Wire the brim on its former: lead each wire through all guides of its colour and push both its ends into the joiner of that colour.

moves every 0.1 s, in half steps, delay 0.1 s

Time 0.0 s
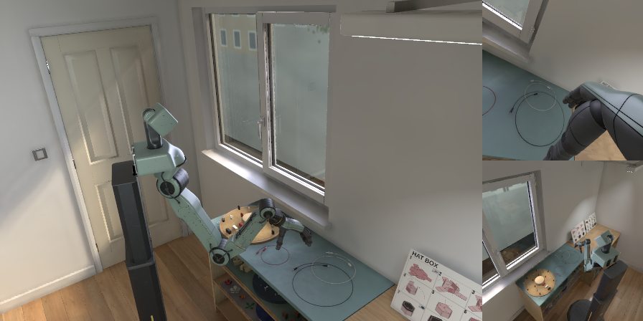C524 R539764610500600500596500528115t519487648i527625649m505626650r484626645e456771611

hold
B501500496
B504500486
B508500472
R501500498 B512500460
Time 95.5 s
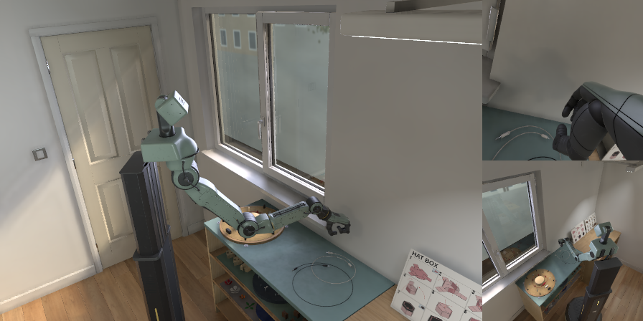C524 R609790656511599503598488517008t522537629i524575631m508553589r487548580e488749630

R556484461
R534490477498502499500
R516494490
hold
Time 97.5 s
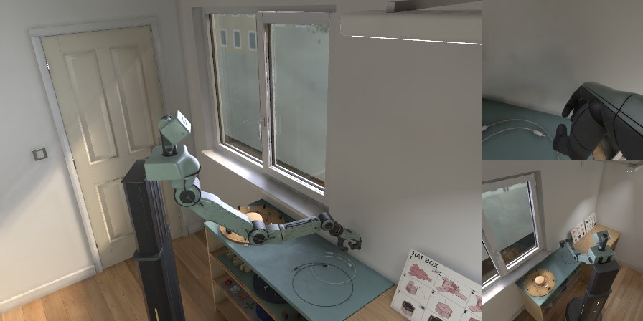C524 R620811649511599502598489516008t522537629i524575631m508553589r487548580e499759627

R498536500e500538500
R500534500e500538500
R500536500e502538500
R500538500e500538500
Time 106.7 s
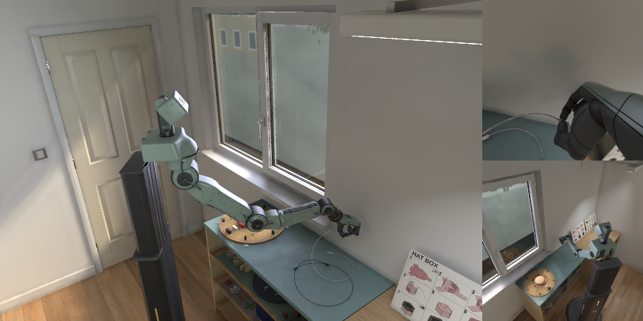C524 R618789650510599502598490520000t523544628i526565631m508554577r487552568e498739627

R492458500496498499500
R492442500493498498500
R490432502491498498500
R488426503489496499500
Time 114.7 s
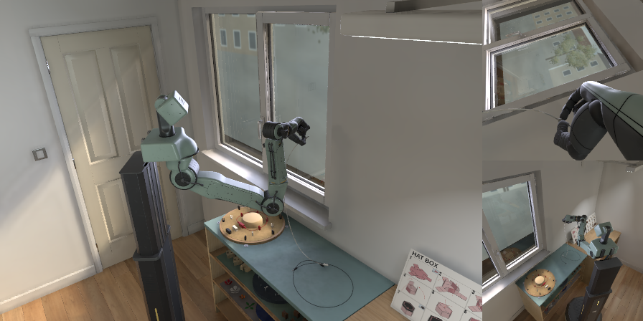C524 R561654657568569523517454587000t523544628i526565631m508554576r487552568e518711615

R485500499500494498500
R494500499
hold
hold
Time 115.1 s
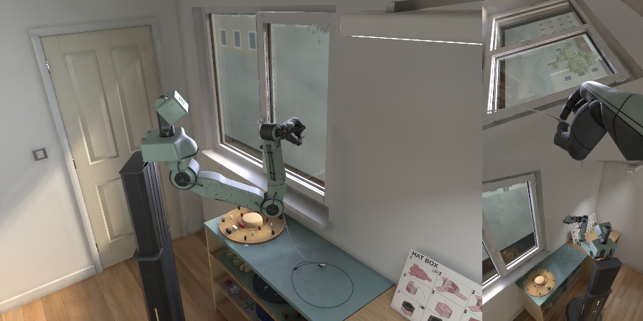C524 R557654658569568527511454588000t523544628i526565631m508554576r487552567e517712613

hold
hold
hold
hold
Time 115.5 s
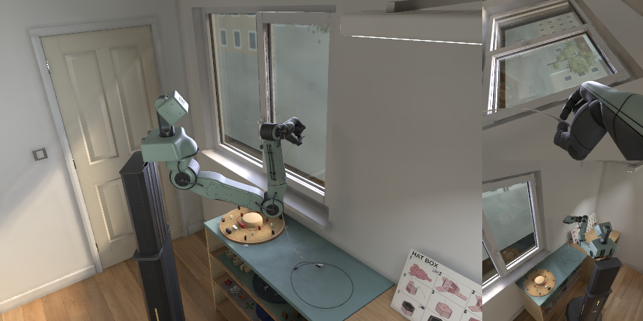C524 R558654658568568527511454588000t523544628i526565631m508554576r487552567e517712613

hold
hold
hold
hold
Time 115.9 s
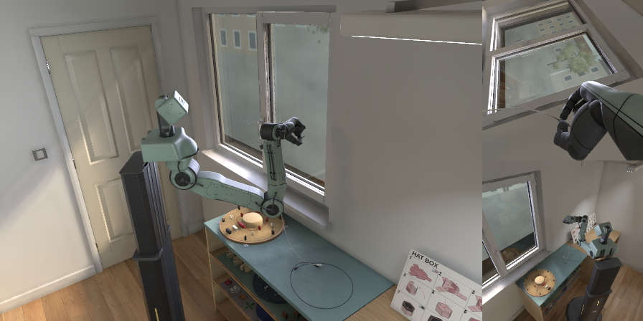C524 R558654658568568527511454588000t523544628i526565631m508554576r487552567e517712613

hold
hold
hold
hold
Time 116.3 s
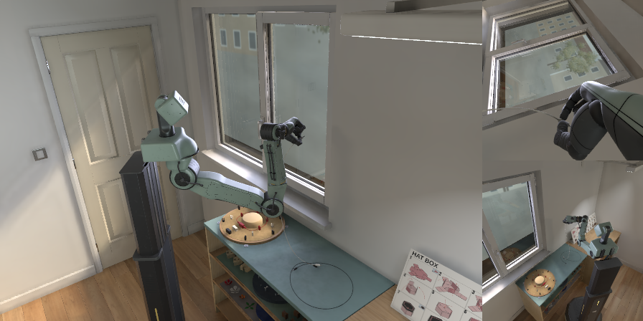C524 R558654658568568527511454588000t523544628i526565631m508554576r487552568e517712613

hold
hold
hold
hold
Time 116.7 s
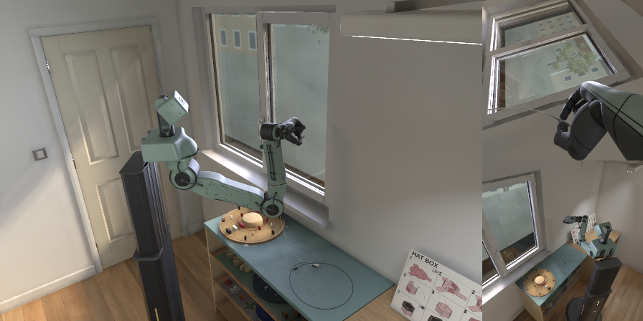C524 R558654658568568527511454588000t523544628i526565631m508554576r487552568e517712613

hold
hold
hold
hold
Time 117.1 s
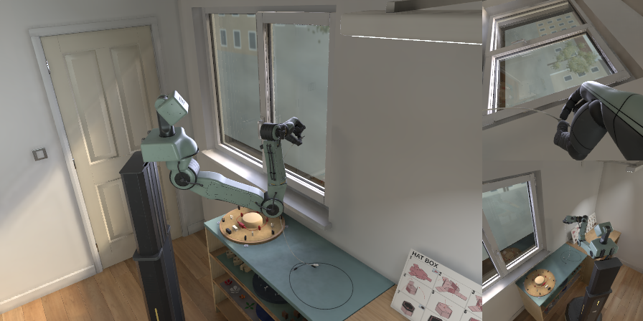C524 R558654658568568527511454588000t523544628i526565631m508554576r487552567e517712613

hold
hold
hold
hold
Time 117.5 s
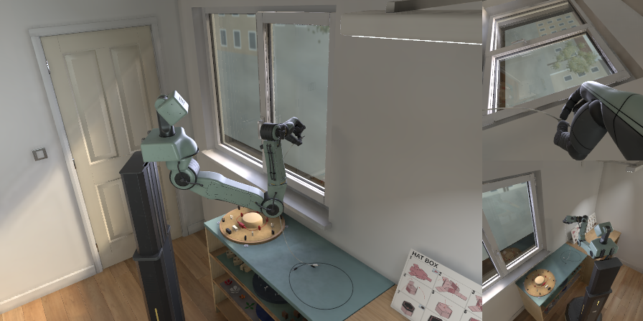C524 R558654658568568527512454588000t523544628i526565631m508554576r487552567e517712613

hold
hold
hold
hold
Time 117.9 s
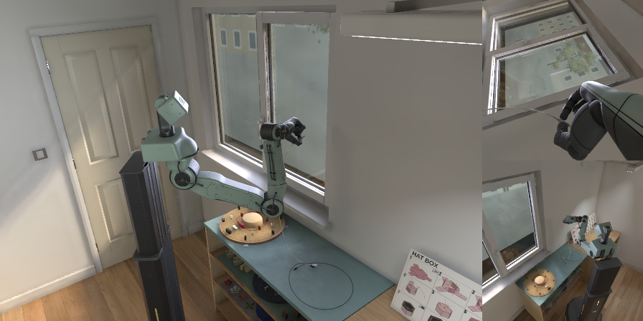C524 R558654658568568527512454588000t523544628i526565631m508554576r487552567e517712613

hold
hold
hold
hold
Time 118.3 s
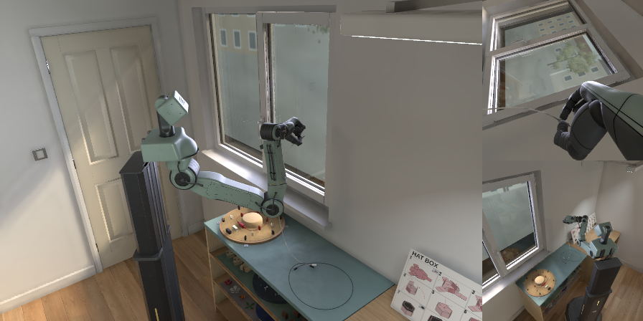C524 R558654658568568527511454588000t523544628i526565631m508554576r487552567e517712613

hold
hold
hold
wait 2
R504500501500502500500
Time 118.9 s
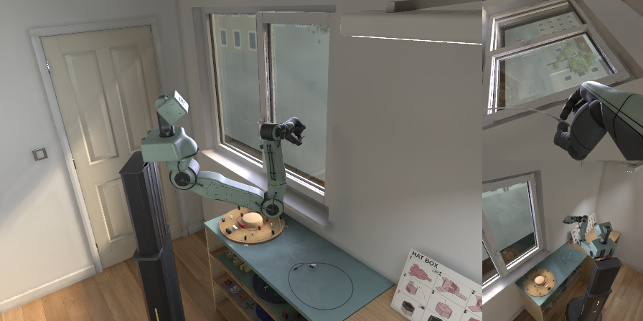C524 R558654658568568527511454588000t523544628i526565631m508554576r487552567e517712613

R511500503500506502500
R520500507503510503500
R528498512503516503500
R536500514503522505500
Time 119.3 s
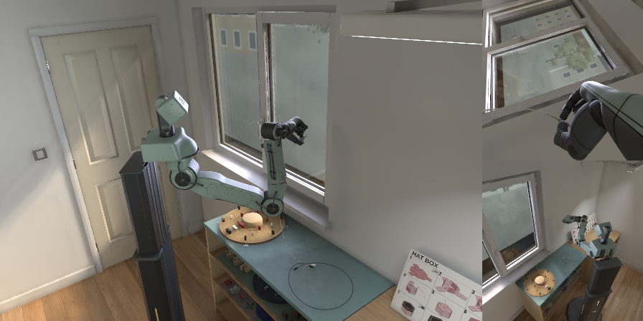C524 R561654658569569524517453586000t523544628i526565631m508554576r487552568e518712615

R543500516506528507500
R547500515506530507500
R545502516506532507500
R541504515504532507500
